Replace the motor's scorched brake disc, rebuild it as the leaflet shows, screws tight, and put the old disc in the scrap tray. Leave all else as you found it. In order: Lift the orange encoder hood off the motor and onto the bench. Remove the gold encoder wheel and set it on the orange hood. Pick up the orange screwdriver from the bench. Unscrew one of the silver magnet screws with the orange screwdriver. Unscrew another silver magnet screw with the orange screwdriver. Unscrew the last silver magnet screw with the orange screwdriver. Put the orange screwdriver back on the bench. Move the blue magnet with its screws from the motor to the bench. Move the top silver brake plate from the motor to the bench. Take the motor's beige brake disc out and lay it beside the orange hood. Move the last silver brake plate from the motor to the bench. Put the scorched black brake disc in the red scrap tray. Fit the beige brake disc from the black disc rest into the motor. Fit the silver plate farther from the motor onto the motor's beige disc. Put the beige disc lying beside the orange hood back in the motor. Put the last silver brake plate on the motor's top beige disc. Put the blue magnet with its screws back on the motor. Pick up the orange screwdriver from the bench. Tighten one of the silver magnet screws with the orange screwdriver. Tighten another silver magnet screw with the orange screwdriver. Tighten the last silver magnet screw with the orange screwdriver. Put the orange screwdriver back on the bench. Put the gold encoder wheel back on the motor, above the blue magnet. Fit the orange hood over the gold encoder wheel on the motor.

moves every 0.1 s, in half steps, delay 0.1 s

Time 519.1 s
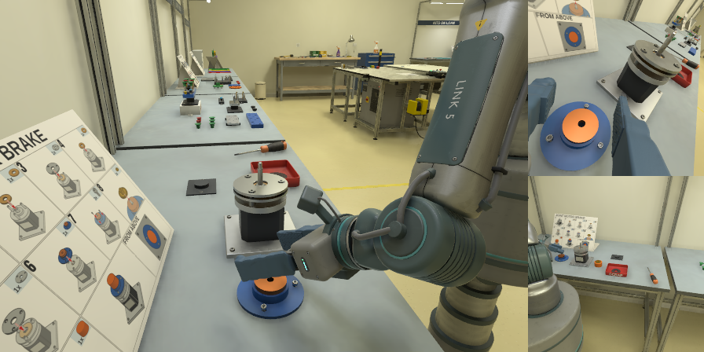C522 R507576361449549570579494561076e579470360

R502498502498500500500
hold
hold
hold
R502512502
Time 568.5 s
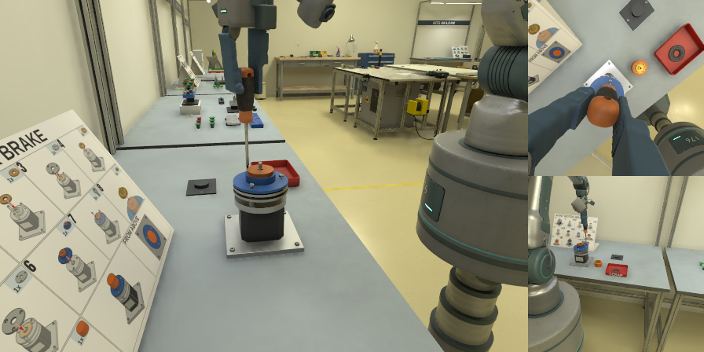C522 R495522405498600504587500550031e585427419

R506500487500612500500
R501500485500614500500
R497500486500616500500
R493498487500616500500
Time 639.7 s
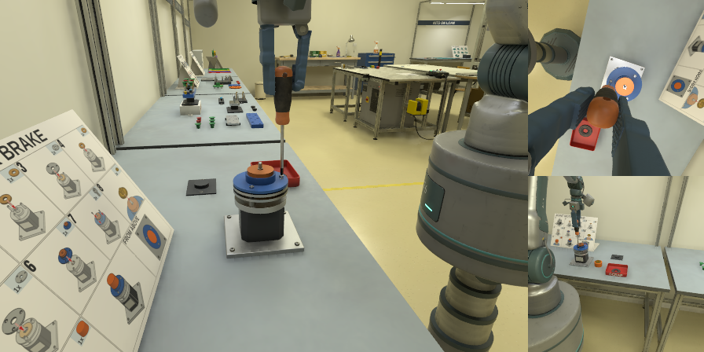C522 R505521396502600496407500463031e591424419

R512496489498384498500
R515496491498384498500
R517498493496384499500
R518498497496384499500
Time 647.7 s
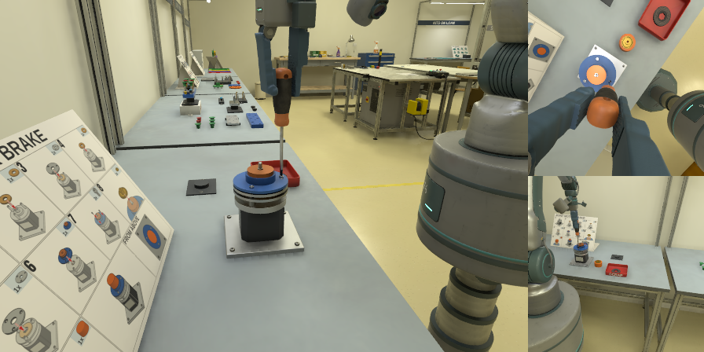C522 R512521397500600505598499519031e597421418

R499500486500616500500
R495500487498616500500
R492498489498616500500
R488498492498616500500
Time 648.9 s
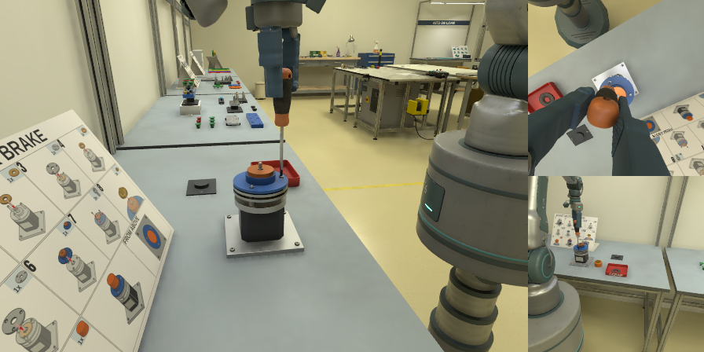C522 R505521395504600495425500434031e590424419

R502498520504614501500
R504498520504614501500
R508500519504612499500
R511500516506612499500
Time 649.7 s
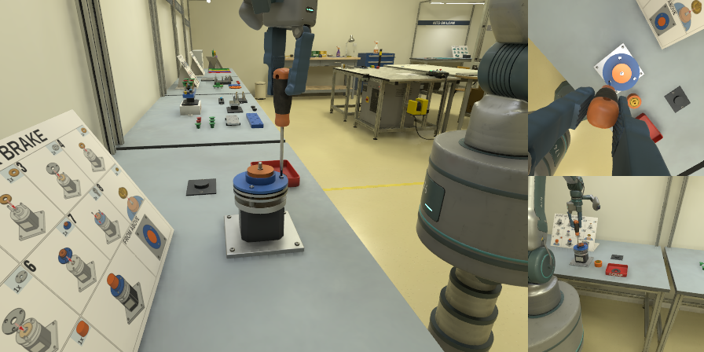C522 R507521401495600497442500581031e596421421

hold
hold
R503496504
R500494502502490498500
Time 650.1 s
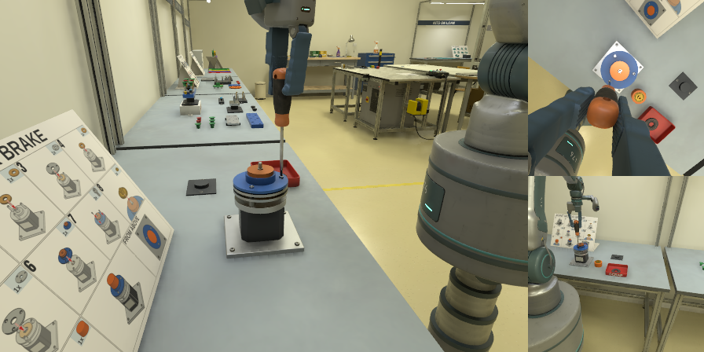C522 R507521401496600498445499584031e596421421

R495492497502450498500
R493494493500406500500
R492496489500386500500
R495496487498384500500
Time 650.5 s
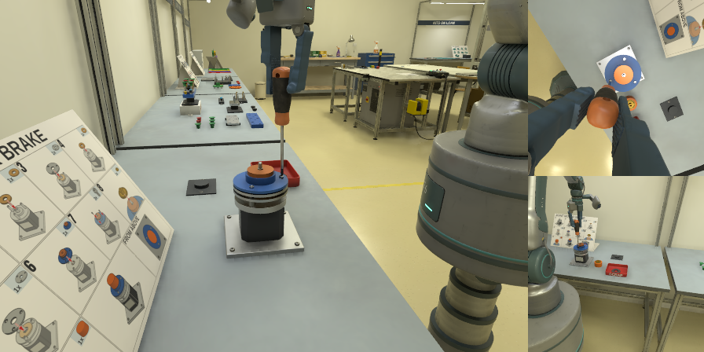C522 R505521399499600497408500539031e593423420

R499496484498384502500
R501496484496384503500
R505496485496384501500
R508498488498384498500
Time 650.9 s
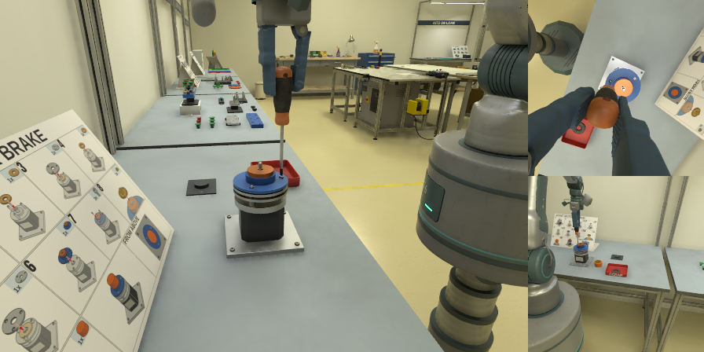C522 R505521395502600496412500453031e591424419

R512498489498384498500
R517496491496384499500
R519496494496384501500
R520496498498384500500
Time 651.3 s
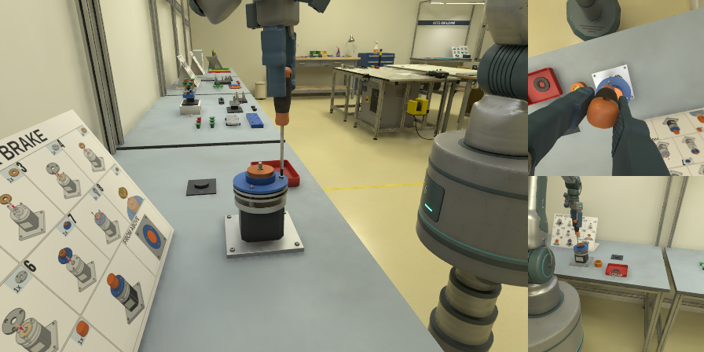C522 R507521393504600498481499402031e592424417

R518496500500384498500
R517496505500384498500
R518498509498384498500
R518496511498386498500
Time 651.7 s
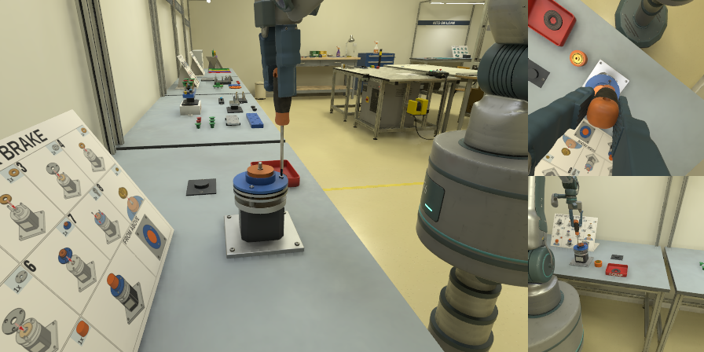C522 R511521393504600502564499423031e594422417

R515496513500386500500
R511498516502384498500
R508498519500384498500
R504498520500384498500
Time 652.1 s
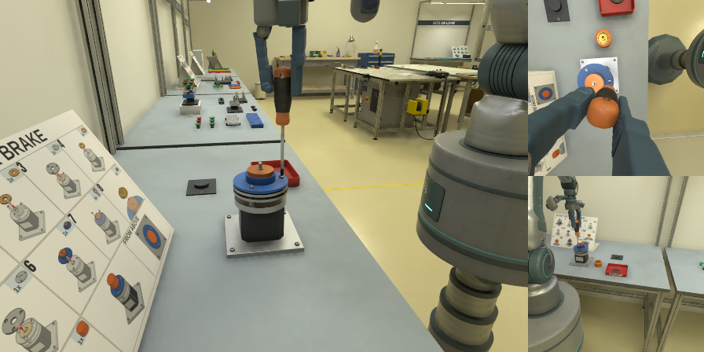C522 R512521396501600504600499501031e597421418

R502498518502384498500
R499496516502388498500
R496496513500412498500
R498498511500442500500
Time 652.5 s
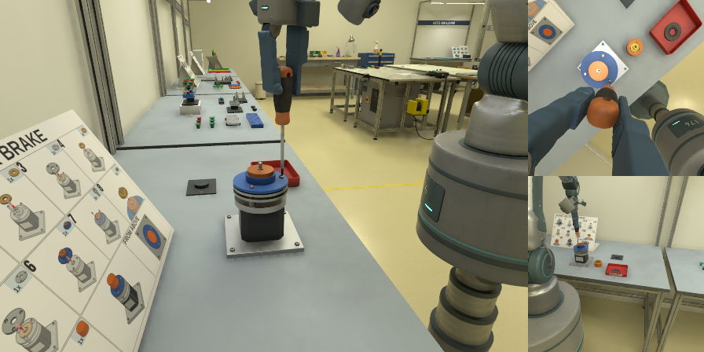C522 R512521399498600504569498572031e599420419

R499502506500470502500
R502506502502496502500
R506504499502530500500
R509502496502562498500
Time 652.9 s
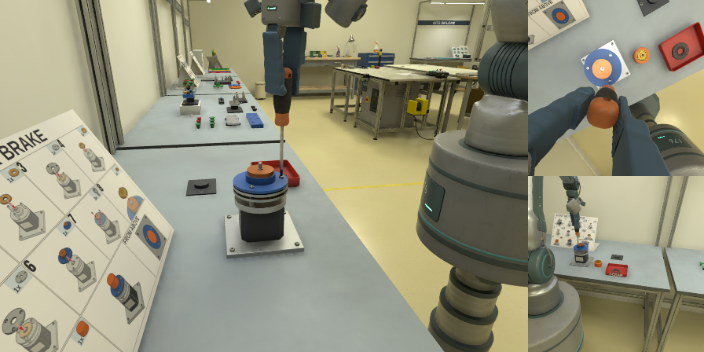C522 R511521399497600503567500575031e599420420

R511502492502590498500
R510498488502608500500
R507498484502614500500
R503498483500614498500
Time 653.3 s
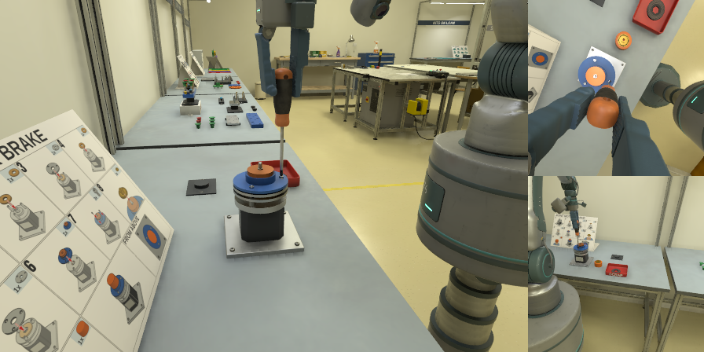C522 R513521396500600505600499508031e597421418

R497498486500614498500
R495498487500614500500
R492498489498614502500
R491498494498614502500
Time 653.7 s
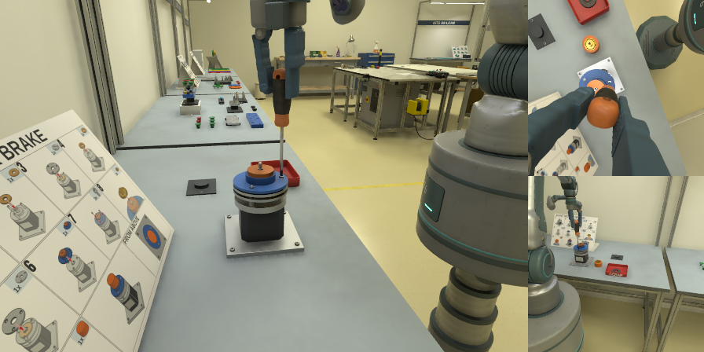C522 R511521393504600504570500429031e594423416

R487498496498614502500
R485498499500614502500
R486498503500614502500
R487498507501612504500
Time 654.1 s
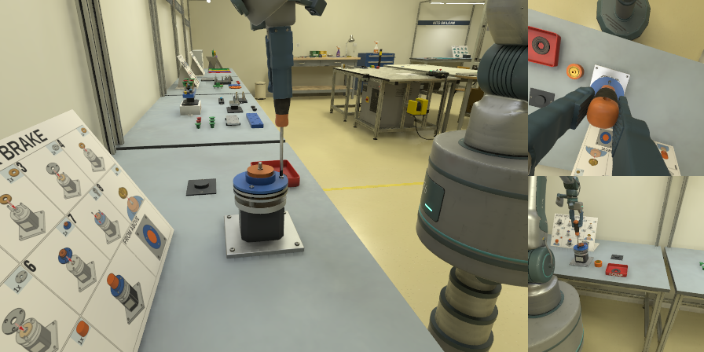C522 R507521393506600499491500400031e590424417

R490498510503612504500
R491498514502614502500
R493498516502614502500
R495498517504614501500
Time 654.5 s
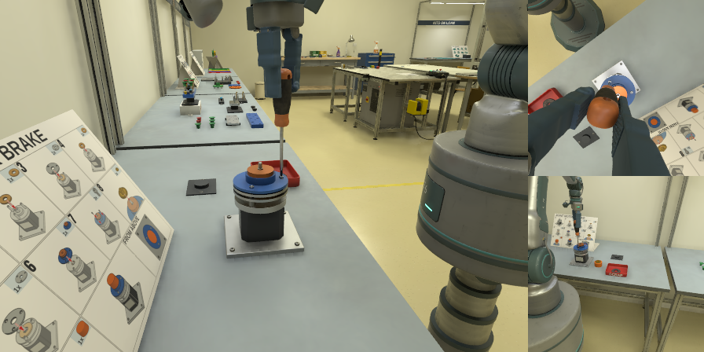C522 R505521395503600495418499443031e590424419

R500498518504614501500
R504498520504614501500
R508498519504612501500
R512498518504612499500
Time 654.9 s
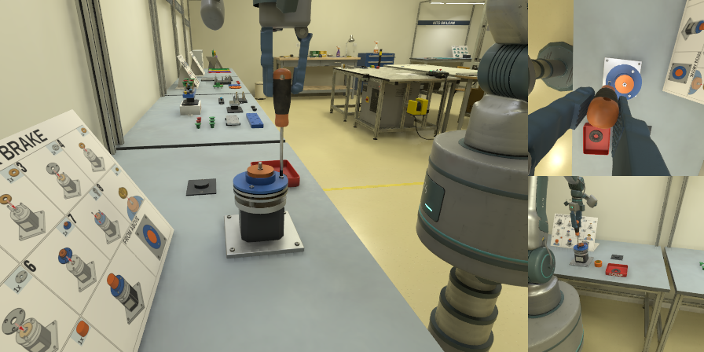C522 R505521399498600495403499526031e593422420

R513500516504614499500
R515500513504606497500
R512500508504564497500
R507500505504522497500
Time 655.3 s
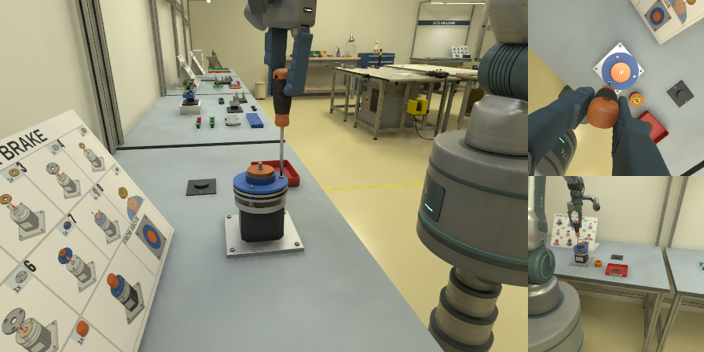C522 R507521401495600497444499583031e596421421

hold
hold
R503496504
R500492502502490498500
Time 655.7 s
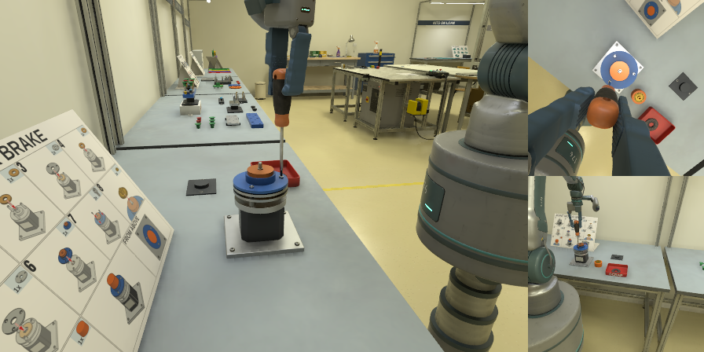C522 R507521401496600498445500584031e596421421

R495492497502450500500
R492494491502406500500
R491496487500386500500
R493498487498384500500
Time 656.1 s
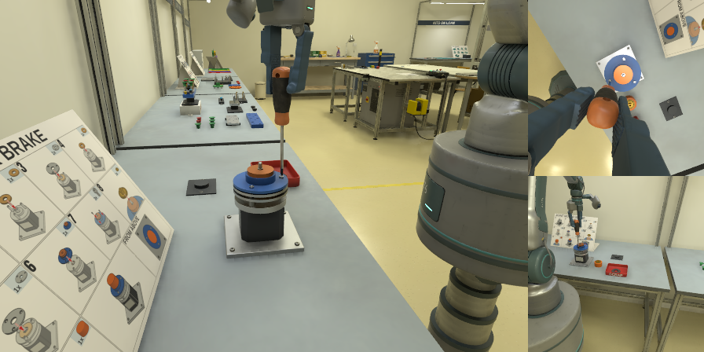C522 R505521399499600497408500538031e593423420

R499498486496384501500
R503498483496384501500
R507498484498384500500
R509498486498384498500
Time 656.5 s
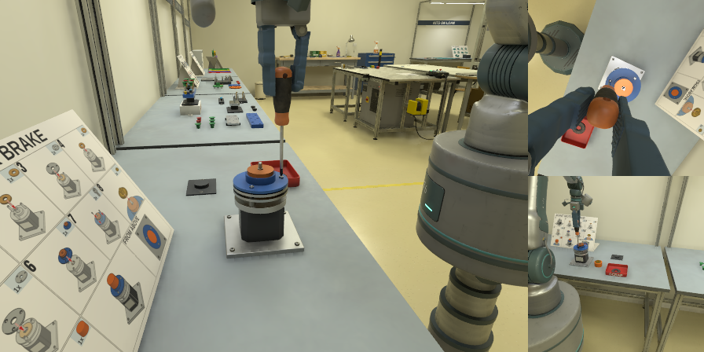C522 R505521395502600497412500453031e591424418

R512496489496386499500
R515496491496386499500
R519496494498384500500
R520496496498384500500
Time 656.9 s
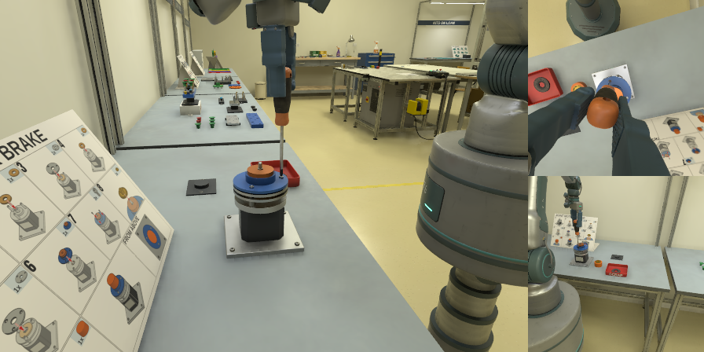C522 R507521393504600499481499402031e592424417

R520496500498384498500
R519496504498384498500
R518496509500384498500
R516498511500384498500
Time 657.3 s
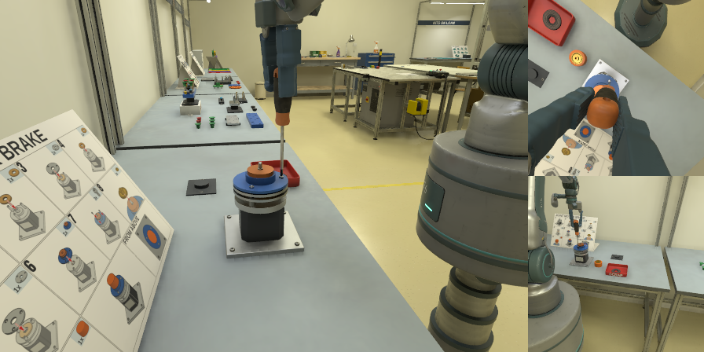C522 R511521393504600502564499423031e594422417

R513498516500384498500
R512496518500384498500
R508496519500384498500
R505498517500384498500
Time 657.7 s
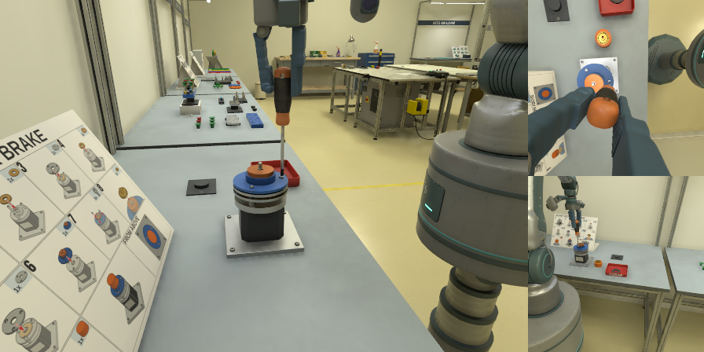C522 R513521396501600504600499501031e597421418

R502498518500384500500
R500498518502390500500
R497498515502414498500
R498498509502442498500
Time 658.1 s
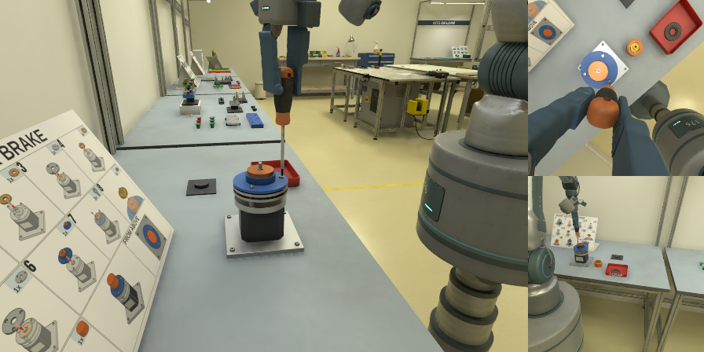C522 R512521400498600504570499572031e599420419

R501502506502470500500
R504504501500496500500
R506504499500530500500
R507504495502562500500
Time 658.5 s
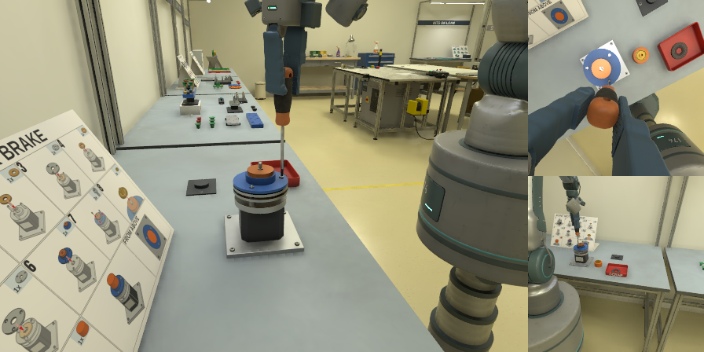C522 R512521400497600504567499574031e599420419

R508504490502590500500
R510502488502608498500
R507498484500614500500
R505498483500616500500
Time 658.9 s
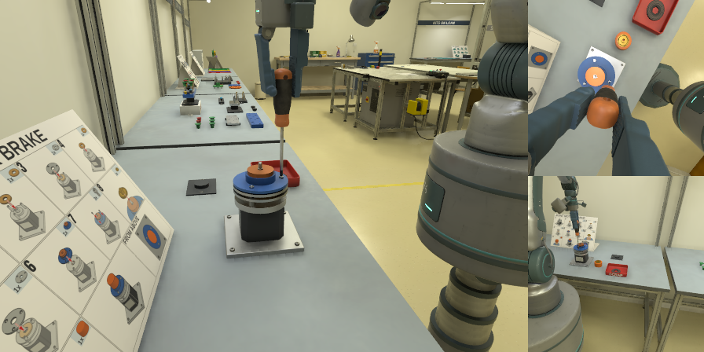C522 R512521397500600506600499508031e597421418

R499498484500616500500
R493498487498614500500
R492498489498612500500
R488498492498614502500
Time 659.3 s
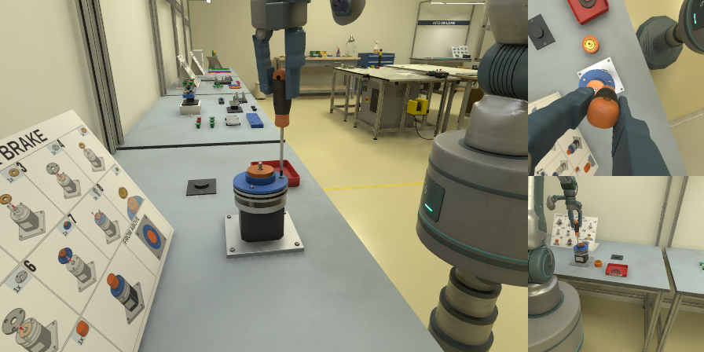C522 R511522393505600504570499429031e593423416

R487498496500614502500
R485498499500614502500
R486498503501614504500
R487498507501612504500
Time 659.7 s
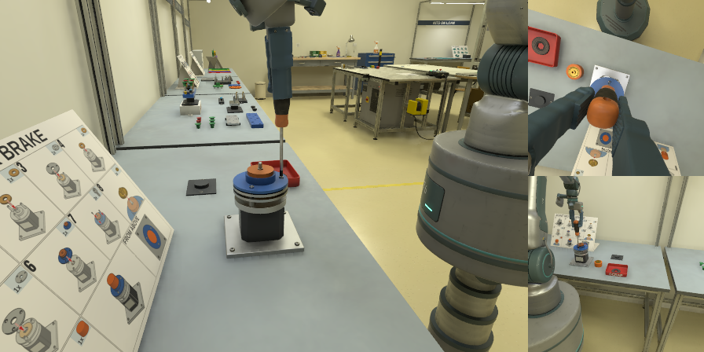C522 R507522393506600499491500400031e590425417

R488498511503612504500
R489498514503614504500
R493498516503614504500
R496498519505614503500
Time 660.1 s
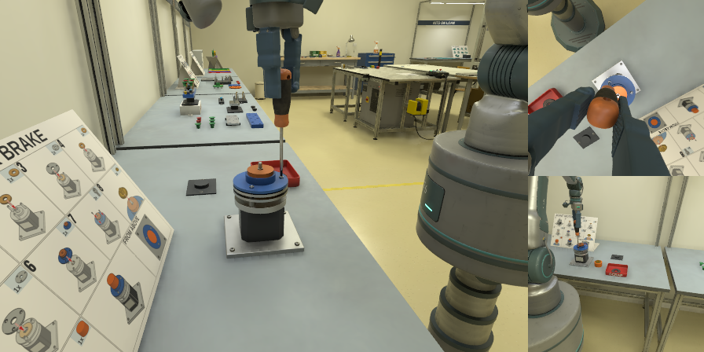C522 R505522395503600495418500443031e590424419

R500498520504614501500
R504498520504612501500
R508498519504612501500
R512498518504614499500
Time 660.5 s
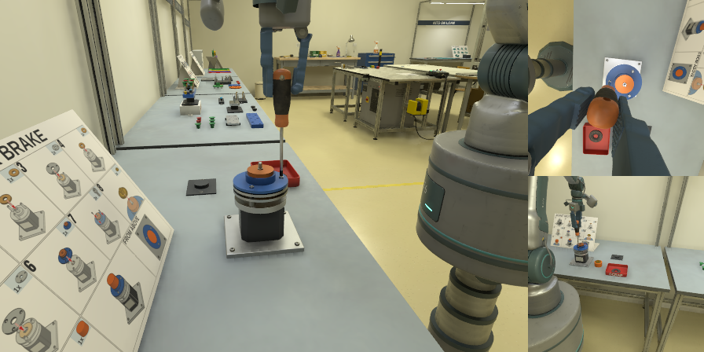C522 R505522399498600495403499526031e593422420

R513500516504614499500
R515500513504606497500
R512500508504564497500
R507500505504522497500
